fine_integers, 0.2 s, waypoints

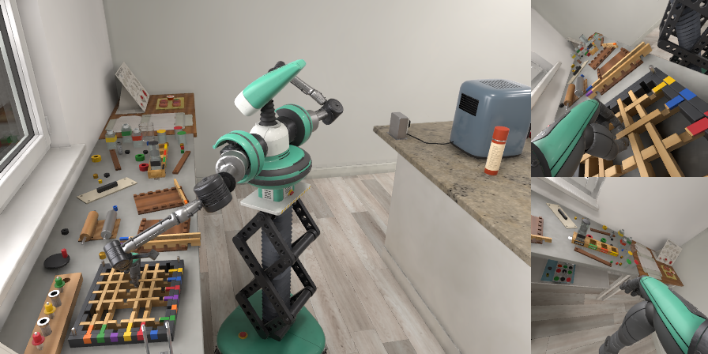R 319 -398 332, 1 1 -100, 99 17 1, 96, tips 15 -12 123, 21 106 124, 4 106 125, -13 107 122, -28 104 102. L 115 666 38, 3 -3 -100, -63 78 -4, 4, tips 15 -33 125, 16 -60 126, 6 -45 63, -11 -43 56, -22 -42 51. Base. Camera -834 1364 962, 48 -76 -44, -85 -53 -1
31870,-39786,33186,20193,24032,159,9600,1496,-1205,12306,2111,10566,12424,395,10634,12532,-1254,10670,12162,-2815,10437,10222,11475,66561,3815,-10444,29482,-608,391,1519,-3322,12469,1623,-5963,12617,622,-4462,6281,-1051,-4260,5569,-2218,-4212,5113,0,0,0

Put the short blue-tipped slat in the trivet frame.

31874,-39830,33170,20195,24034,164,9600,1492,-1200,12307,2113,10562,12425,393,10631,12533,-1256,10666,12164,-2816,10434,10224,11662,66169,6321,-10484,29571,-363,920,1519,-2970,12469,1519,-6437,12613,622,-4412,6631,-1051,-4160,5869,-2218,-4112,5363,0,-12,0
